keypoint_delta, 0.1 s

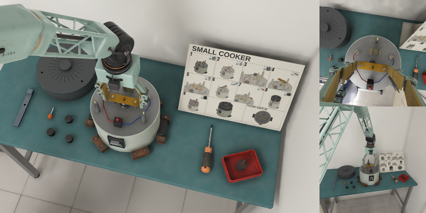R -124 1183 607, 0 100 0, 97 0 -23, 123. Base. Camera 2141, 0 90 44, 100 0 0

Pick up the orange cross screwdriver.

R500483500 B500500500
